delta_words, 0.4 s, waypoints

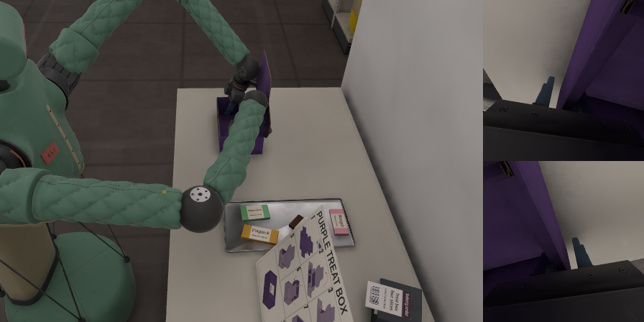R 14 1074 1136, -34 94 -9, 8 -7 -99, 35. L -7 1075 1370, -34 94 3, 10 7 -99, 35. Base. Camera 1103, 3 71 71, 100 -5 0

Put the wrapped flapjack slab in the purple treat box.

R left 3 up 11 tipaway 1 ccw 1 tipleft 2 L left 3 up 10 near 1 tipnear 1 cw 1 tipleft 2 B500500500
